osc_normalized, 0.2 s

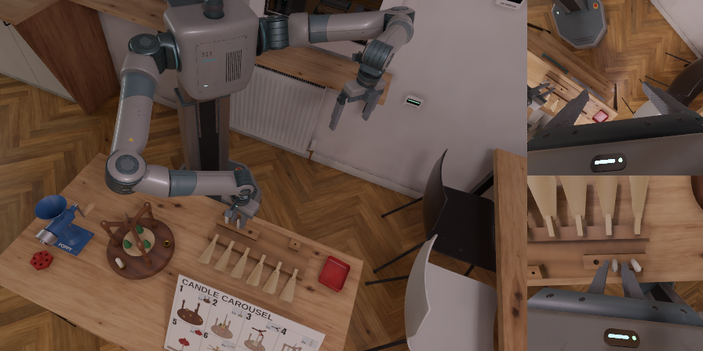R 547 -101 65, 0 0 -100, -85 -52 0, 30. L 500 319 405, 0 0 -100, 0 100 0, 128. Base. Camera 1081 -379 1185, -50 33 -80, 44 89 10

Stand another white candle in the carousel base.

[0.000, 0.000, 0.000, 0.000, 0.000, 0.000, 0.86, 0.000, 0.000, 0.000, 0.000, 0.000, 0.000, -1.00, 0.000, 0.000, 0.000]
